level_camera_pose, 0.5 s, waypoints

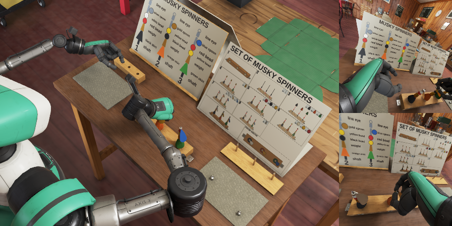R -31 1052 803, -12 92 36, 94 -1 34, 0, tips 18 35 106, 19 53 107, 7 45 63, -10 42 56, -22 42 51. L -189 1003 993, 68 50 -54, -62 0 -78, 14, tips 15 -27 124, 15 -68 126, 6 -43 74, -10 -40 66, -21 -39 60. Base. Camera 1181, 0 80 60, 100 -1 0
R492763451488592536594499534000t500500500i500500500m500500500r500500500l500500500 L453751498568550446438500422014t500500500i500500500m500500500r500500500l500500500 B500500500

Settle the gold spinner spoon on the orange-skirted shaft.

R492763451488592536594499534010t500493500i499511500m500500504r500499503 Li500501500
